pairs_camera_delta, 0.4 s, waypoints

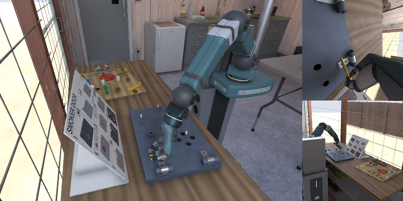R 3 194 655, -68 54 50, 23 80 -55, 4, tips 16 33 125, 16 59 126, 7 45 62. Base. Camera 581, 1 -85 -53

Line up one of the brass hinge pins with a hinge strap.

position x=-50 y=+29 z=-47 rotation rx=+0.0 ry=-0.1 rz=+0.2 grip=-4 thumb thumb_x=+1 thumb_y=+18 thumb_z=-6 index index_x=+3 index_y=-17 index_z=-6 middle middle_x=+0 middle_y=+0 middle_z=+0 | base forward=+0 left=+0 turn_left=+0.0
